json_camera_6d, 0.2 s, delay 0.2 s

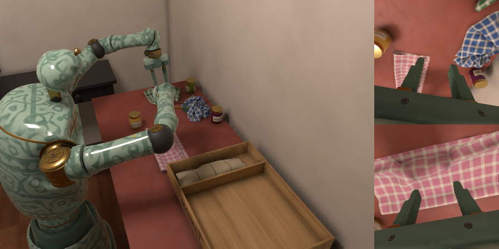R -85 48 1325, 2 81 59, 36 55 -76, 56. L -128 -210 1487, 18 89 41, 93 -29 22, 42. Base. Camera 906, -1 -80 -60
{"right": {"position": [-0.085, 0.048, 1.325], "rotation": [0.934, -0.224, 0.277, 0.356, 0.547, -0.757], "gripper": 0.056}, "left": {"position": [-0.128, -0.210, 1.487], "rotation": [-0.315, -0.340, 0.886, 0.932, -0.289, 0.220], "gripper": 0.042}, "base": [0.000, 0.000, 0.000]}

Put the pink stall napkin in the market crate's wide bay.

{"right": {"position": [-0.096, 0.086, 1.360], "rotation": [0.940, -0.219, 0.264, 0.342, 0.554, -0.759], "gripper": 0.056}, "left": {"position": [-0.128, -0.210, 1.486], "rotation": [-0.315, -0.340, 0.886, 0.932, -0.289, 0.220], "gripper": 0.042}, "base": [0.000, 0.000, 0.000]}
